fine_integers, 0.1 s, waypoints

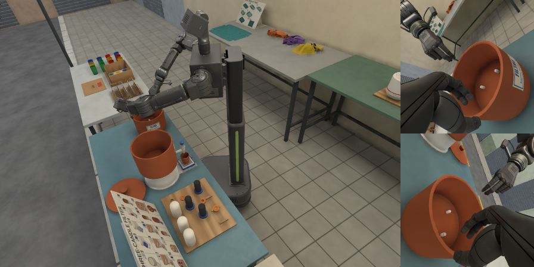R 471 -199 914, 26 -14 -96, 48 88 0, 28, tips 12 19 104, 20 60 106, 5 59 105, -8 34 55, -18 33 50. L 578 -1 918, 25 -13 -96, 46 89 0, 27, tips 13 -19 104, 20 -59 106, 5 -60 106, -8 -34 55, -18 -33 50. Base. Camera -38 1265 1858, 11 -74 -66, -99 -5 -11
47108,-19861,91352,7033,27642,-1104,2777,1243,1908,10445,2004,5973,10559,523,5917,10496,-803,3376,5504,-1801,3253,4987,57778,-87,91763,6788,27766,-973,2722,1264,-1943,10443,1991,-5898,10574,522,-5953,10563,-799,-3395,5488,-1781,-3289,4991,0,0,0

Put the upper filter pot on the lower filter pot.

46722,-20460,89963,7173,27622,-1198,2695,1267,1952,10445,2001,5916,10558,521,5923,10493,-803,3376,5510,-1758,3247,4958,57862,-1318,89742,7313,27634,-976,2686,1279,-1952,10442,1989,-5903,10573,519,-5858,10560,-800,-3397,5501,-1748,-3316,4908,-5,-10,-2
